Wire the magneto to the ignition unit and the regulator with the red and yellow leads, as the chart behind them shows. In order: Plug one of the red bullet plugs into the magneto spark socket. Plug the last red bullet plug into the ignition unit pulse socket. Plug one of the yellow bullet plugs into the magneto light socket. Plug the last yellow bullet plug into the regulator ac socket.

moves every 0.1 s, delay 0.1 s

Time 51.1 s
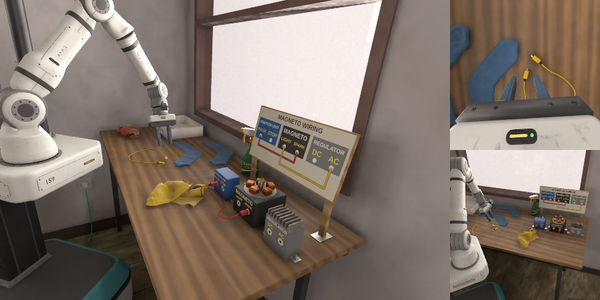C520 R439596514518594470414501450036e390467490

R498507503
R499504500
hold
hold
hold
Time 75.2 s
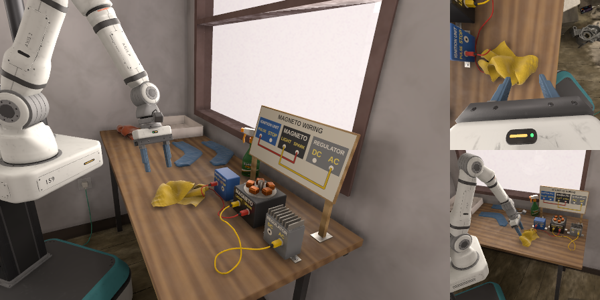C520 R452587434521594473421500439060e390454446

R500516499500500500514
R501527498
R502534496
R504538495
R505536494
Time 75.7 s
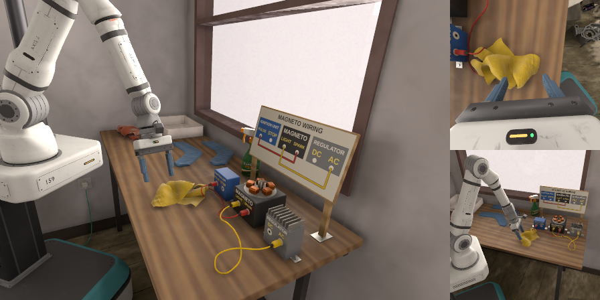C520 R452597433521594472421499439074e400459446

R503527494
R502516496
R501507498
hold
hold
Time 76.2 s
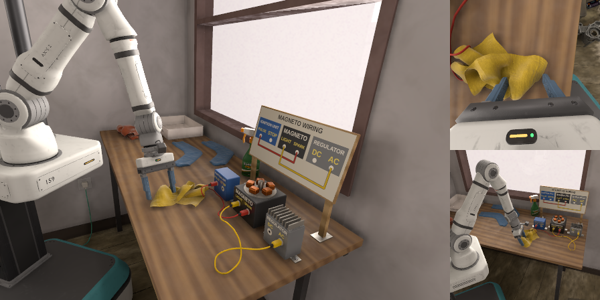C520 R454609431521594473421500439074e411467446

R500499500500500500460
R500500500500500500460
R500500500500500500460
R500500500500500500460
R500500500500500500490
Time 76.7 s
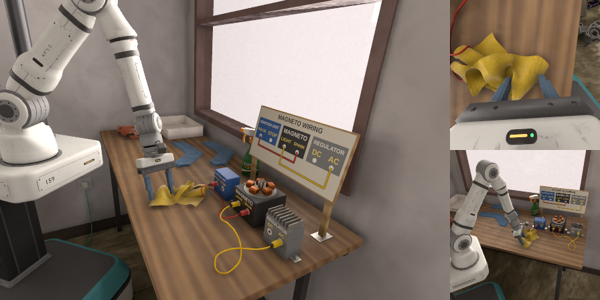C520 R454610431521594473421500438054e411467445

R500500500500500500490
R500500500500500500490
R500499500500500500490
R500499500500500500490
R500500500500500500490
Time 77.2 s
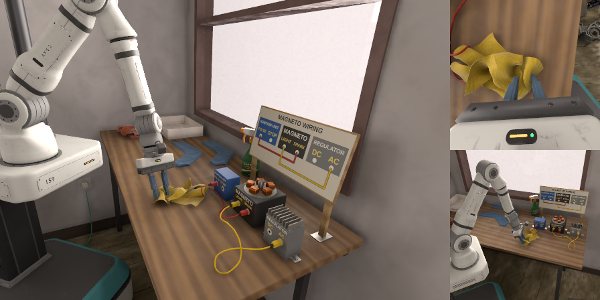C520 R454609431521594473421500438026e411467445

R500500500500500500491
R500500500500500500492
R500500500500500500494
R500500500
hold
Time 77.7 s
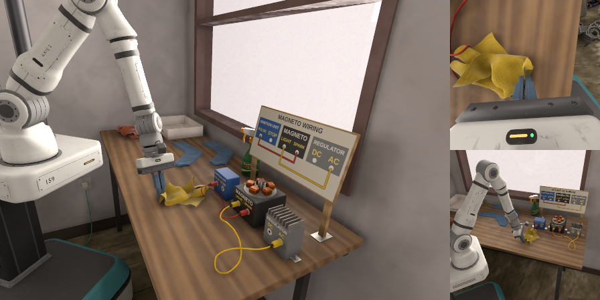C520 R454609431521594473421500439003e411467445

hold
hold
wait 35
R499494501500501500500
R496488504500503500500
R490484512500505500500
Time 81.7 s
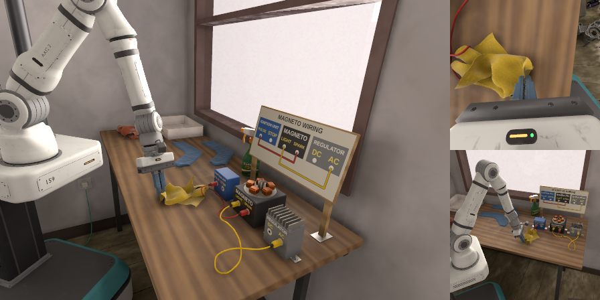C520 R454608431521594472421500439003e410466445

R485485520500506500500
R483489527500507500500
R484493531501508500500
R485498534501508501500
R488501536501508501500
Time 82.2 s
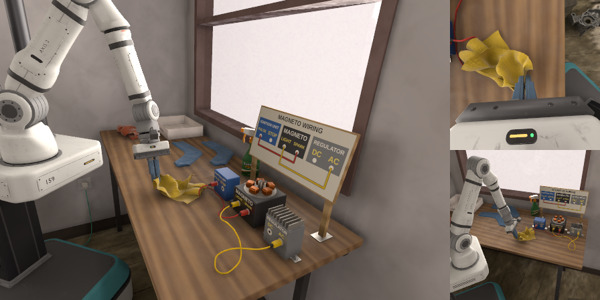C520 R446602443518594471414500449003e403461452

R492504537500508501500
R495505536500508500500
R497506534501508500500
R498506530501507500500
R500505522501505500500
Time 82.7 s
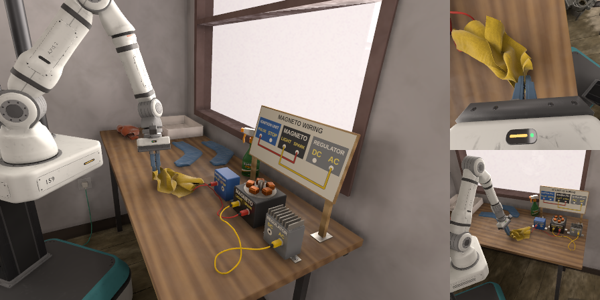C520 R442604461513594469407500462003e402463465

R501503515501503500500
hold
R500500502
hold
hold
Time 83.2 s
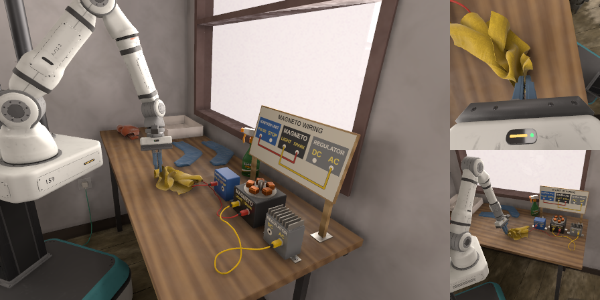C520 R443606467511595469406500466003e403465469

hold
hold
hold
hold
hold
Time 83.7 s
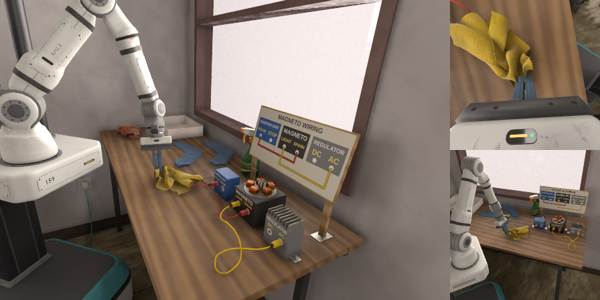C520 R443606467511595469406500466003e403465469

hold
R499500501
R497500503
R496500504
R496500505
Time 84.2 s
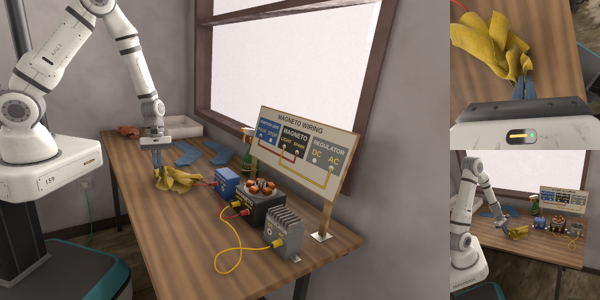C520 R442606467511595469406500466003e402465469

R496500505
R495500504
R495500504
R495500504
R495500505
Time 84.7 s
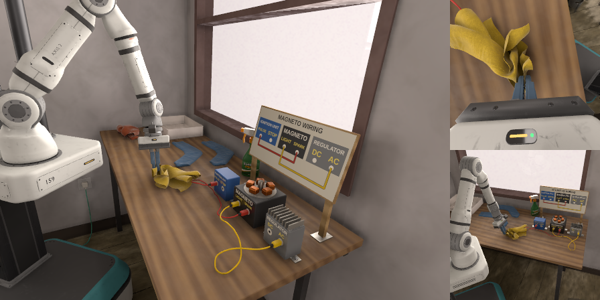C520 R440606469512595469406500466003e401465471

R495500505
R495500504
R495500504
R495500504
R500500500
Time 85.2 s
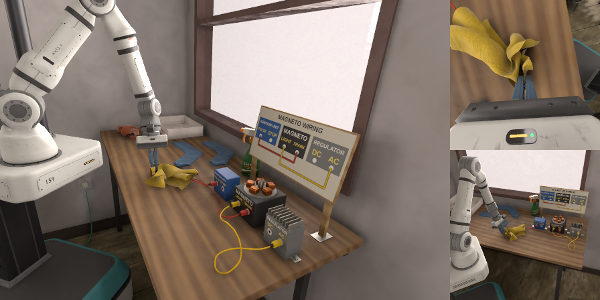C520 R438606471512594469406501466003e400465472

hold
hold
hold
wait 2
R500503500
R500506500500500500504
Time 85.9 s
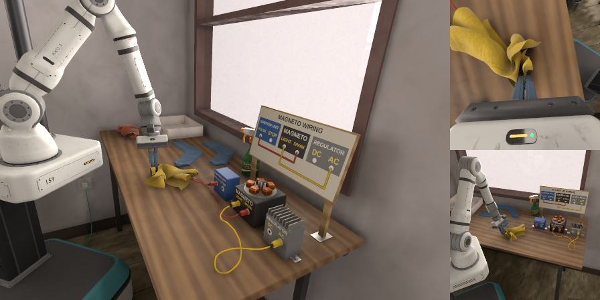C520 R438606471512595469406500466003e400465472

R500508500
R500508500500500500523
R500505500
hold
hold
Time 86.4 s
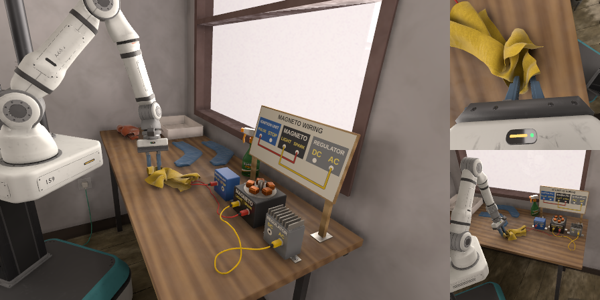C520 R438609471511594469406500466026e403467474

R500499500
R500494502
R499487503
R499477503
R500469501
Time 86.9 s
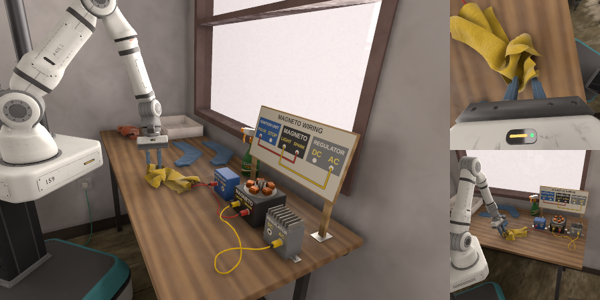C520 R438606472512594469406500466026e401465473

R503463495500497500500
R506463488499495500500
R509467479499491501500
R512474475499488501508
R512482475499489500500
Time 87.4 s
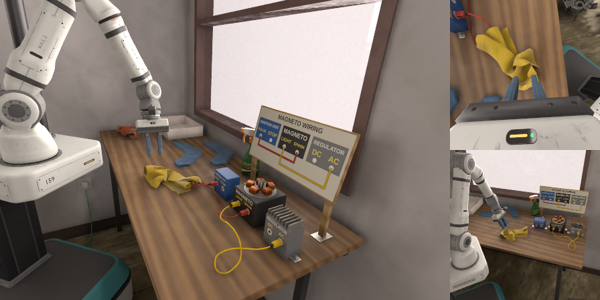C520 R441588466514594470410500457026e389455463

R510490479499492499516
R507495485499495499500
R505499489499497500510
R503501494
hold
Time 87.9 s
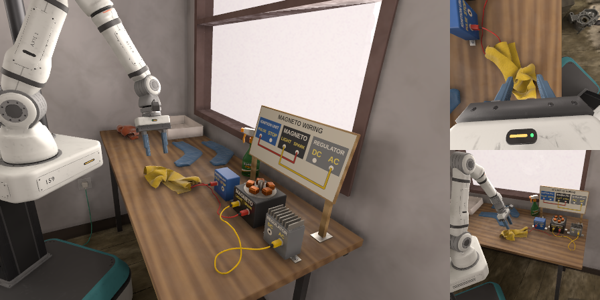C520 R445585458517594471415499447050e385453457

hold
R500500500
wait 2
R495504501500500500495
R489509502500499500491
R484517503
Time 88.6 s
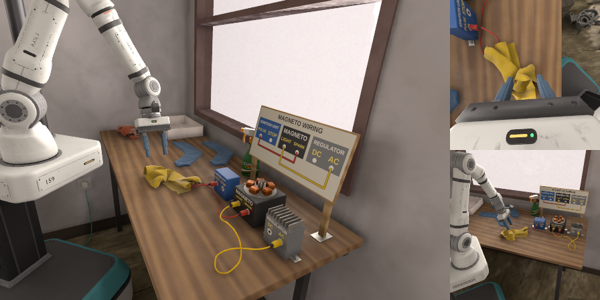C520 R444586458518594470415499447049e386453457

R481523503501498500493
R483528502
R486530499501498501500
R492531497500498501500
R497530495500498500500
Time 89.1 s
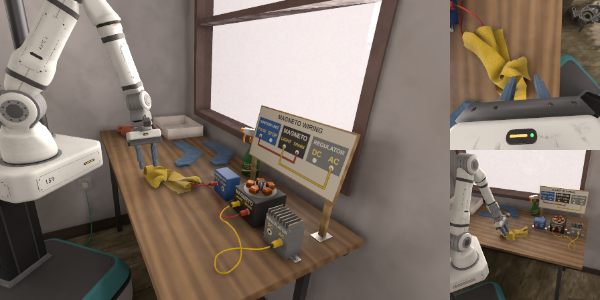C520 R436599458518594472417499444037e392457461

R500523496501499500500
R501515496501499500500
R501506498
R500502499
hold
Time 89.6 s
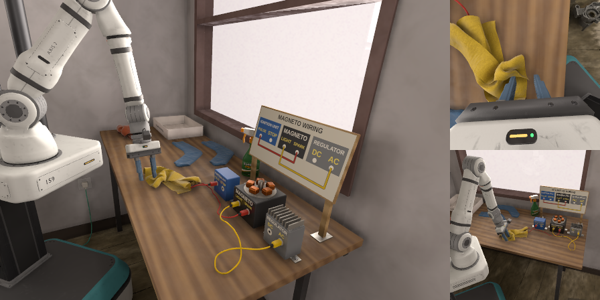C520 R436608456519594473418500443037e402463464

R500500500500500500463
hold
hold
hold
hold
hold
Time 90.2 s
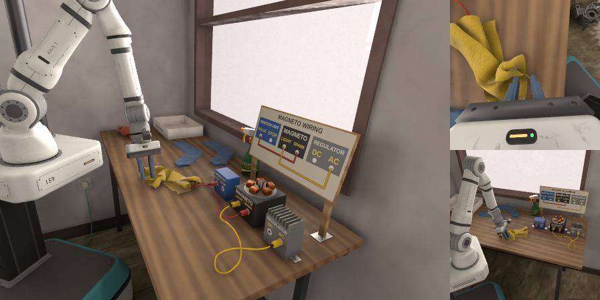C520 R436608456519594473418500443019e402463464

hold
hold
hold
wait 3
R500500500500500500540
R500500500500500500540
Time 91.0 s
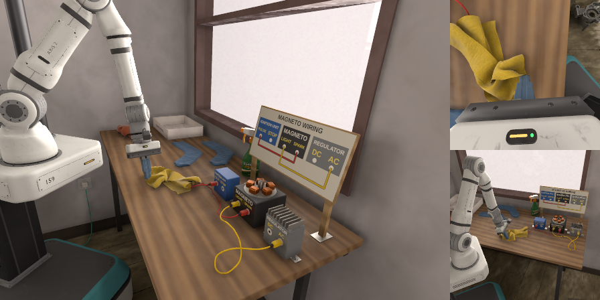C520 R436608456519594473418500443000e402463464

R500499500500500500540
R500499500500500500540
R500500500500500500532
hold
hold
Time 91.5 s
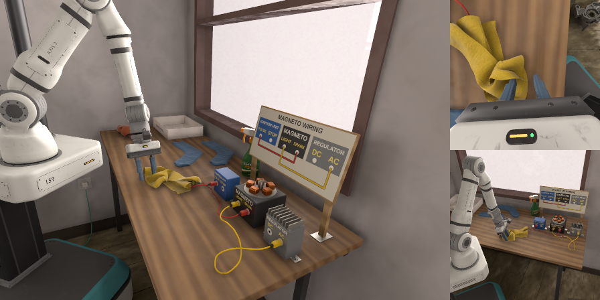C520 R436608456519594473418500443041e402463464

hold
R500501500
R501504502
R502506503
R502507503
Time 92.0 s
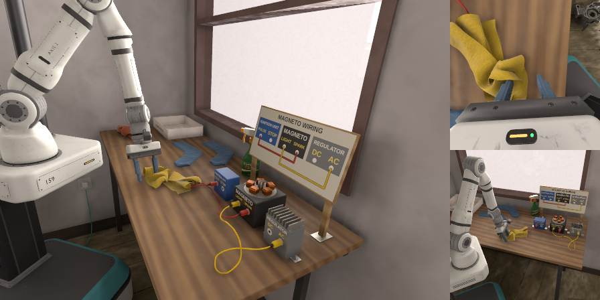C520 R436609457519594473418500443050e403464464

R501505502
hold
hold
R500500500500500500460
R500500500500500500460
R500500500500500500460
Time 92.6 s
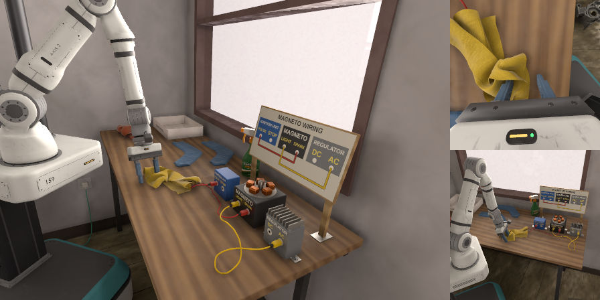C520 R437611458519594473418500443050e405465465

R500500500500500500460
R500500500500500500460
hold
hold
hold
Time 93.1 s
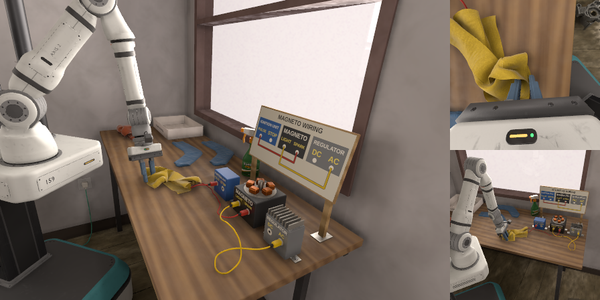C520 R437611458519594473418500443013e405465465

hold
hold
hold
hold
R500496501
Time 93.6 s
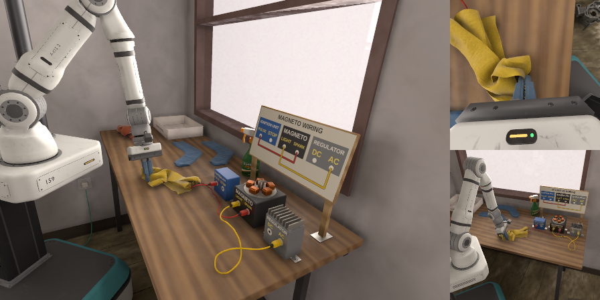C520 R437610458519594473418500443002e405465465

R500490502
R498484507
R496483512
R496487515
R497492514
